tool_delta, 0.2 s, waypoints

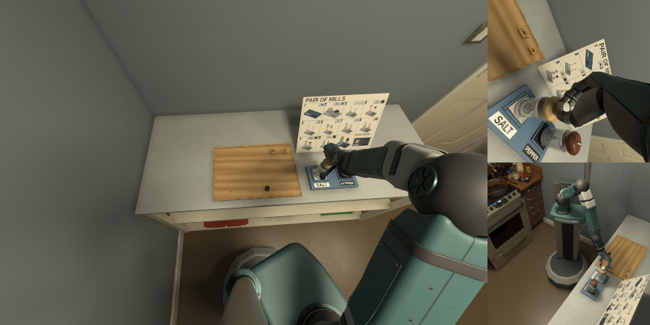R 384 702 389, 40 91 7, -17 0 99, 19, tips 15 29 125, 24 62 126, 6 63 126. Base. Head 62 62. Camera 885, 0 88 47, 100 0 0

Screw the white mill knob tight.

R499500500508522525485t501506499i499498500m500496499 B500500500
